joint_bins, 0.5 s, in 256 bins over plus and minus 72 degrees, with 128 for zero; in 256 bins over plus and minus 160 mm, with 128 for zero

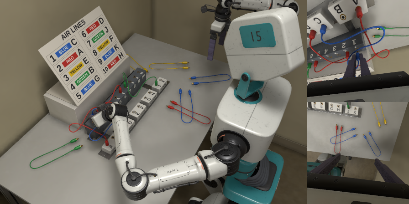R joints -4 123 38 113 -46 102 -139, 306 -316 304, 0 0 -100, 0 -100 0, 128. L joints 81 48 -79 98 -125 58 42, 663 198 125, 71 -18 -68, 25 97 0, 14. Torso joints 305. Base. Camera -19 857 1173, 34 -60 -72, -87 -50 1

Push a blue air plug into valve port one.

128 128 128 128 128 128 128 255 125 128 127 127 126 125 128 0 128 128 128 128
